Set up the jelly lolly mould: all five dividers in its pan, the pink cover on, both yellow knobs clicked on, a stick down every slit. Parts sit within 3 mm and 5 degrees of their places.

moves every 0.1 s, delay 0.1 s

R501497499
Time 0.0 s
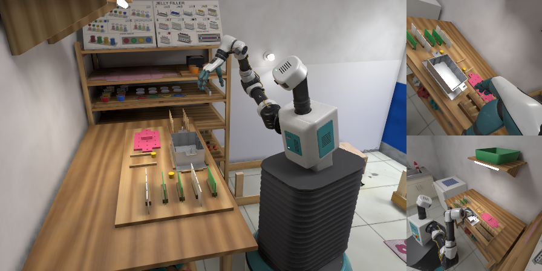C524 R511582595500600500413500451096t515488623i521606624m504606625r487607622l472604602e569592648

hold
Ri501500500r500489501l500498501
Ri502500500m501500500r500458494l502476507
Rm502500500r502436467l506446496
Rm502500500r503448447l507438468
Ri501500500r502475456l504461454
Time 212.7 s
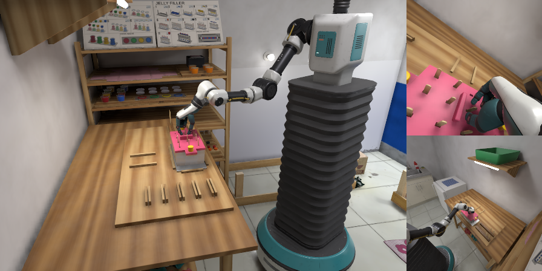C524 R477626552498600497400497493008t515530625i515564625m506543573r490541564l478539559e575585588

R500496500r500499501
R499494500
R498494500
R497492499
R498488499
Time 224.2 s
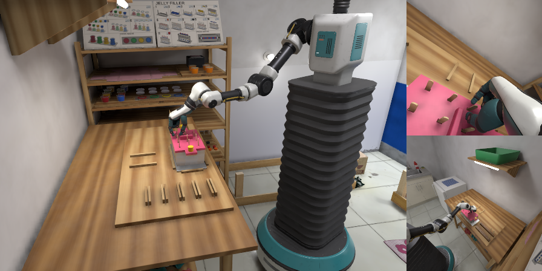C524 R468626550493600497401493490009t515530624i516564626m507544569r490542561l478540556e569579586

R501497500m500500502
R499496500r500500502
R497494499m500500502r500500502l500500502
R495493499m500500502r500500502
R495492499m500500502
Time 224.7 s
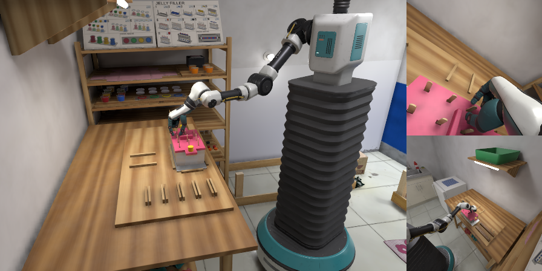C524 R467626549493600497401493490008t515530625i516564626m507544571r490541563l478540558e569578586

R497488500m499500502r500499501l501500501
R499483501r500499501
R499480509
R498483520501499500500m500500501r500500501
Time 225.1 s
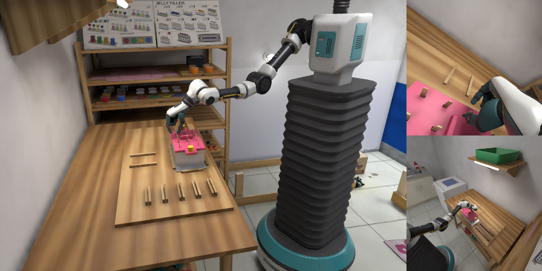C524 R465622549493600497401492490008t515530625i516564626m506543574r490540565l479540559e567577585

R496489536501498499500
R494494547
R492497556500498498500
R491498556500498498500
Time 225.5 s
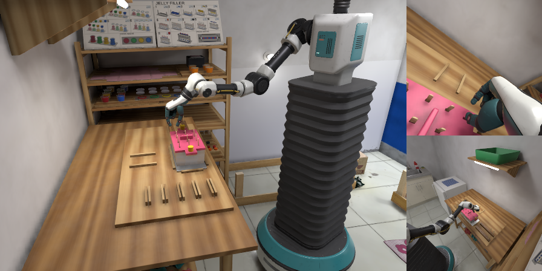C524 R463618562493600498401493489008t515530625i516564626m506543574r490540566l479540560e566579594

R491498557501498499500
R492498557501498499500
R492497557501498499500
R492497558501498498500
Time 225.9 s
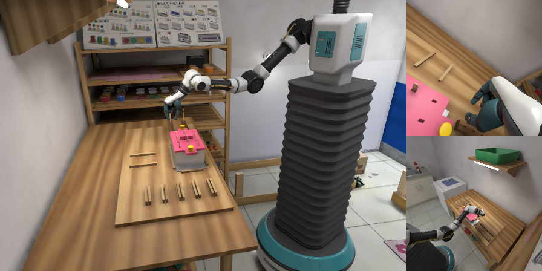C524 R460618584495600498401495486008t515530625i516564626m506543574r490540566l479540560e563580610

R492498557501498498500
R491498558500498498500
R491498556500498499500
R492498554501498499500
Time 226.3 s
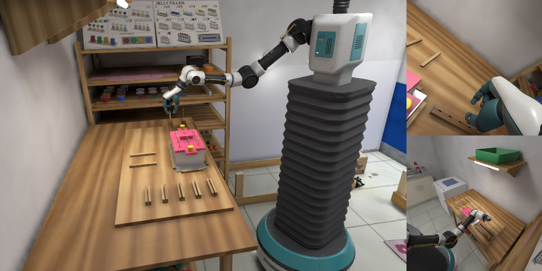C524 R456618606498600499401498483008t515530625i516564626m506543574r490540566l479540560e560576625

R494499547501498499500
R496500537
R498504524
R500507514
